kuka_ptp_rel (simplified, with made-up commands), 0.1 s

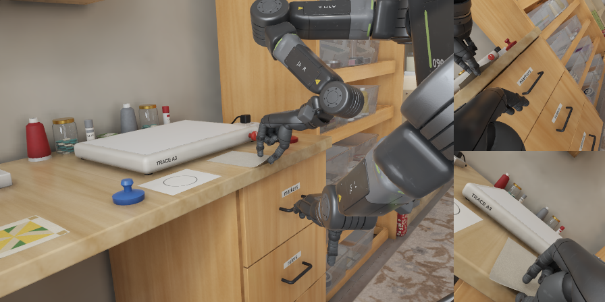R joints 106 20 -133 132 44 -116 162, 425 -194 252, 33 -29 -90, 67 -60 44, 8, tips 15 28 125, 16 58 126, 6 44 74, -10 41 66, -21 39 60. L joints 82 32 -125 106 52 7 5, 340 -24 116, 0 -42 -91, 0 91 -42, 96, tips 15 12 123, 21 -106 124, 4 -106 125, -12 -107 121, -28 -105 102. Torso joints 187. Camera 569 703 484, -6 -97 -24, -100 7 -6

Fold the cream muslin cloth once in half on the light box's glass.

R: GRIP(0.0)
R: SET_thumb({thumb_x 0.0, thumb_y 1.5, thumb_z 0.0})
R: SET_index({index_x 0.3, index_y -2.0, index_z -0.4})
L: PTP_REL {A1 -0.05, A2 -0.02, A3 -0.01, A4 -0.05, A5 -0.01, A6 0.02, A7 -0.01}
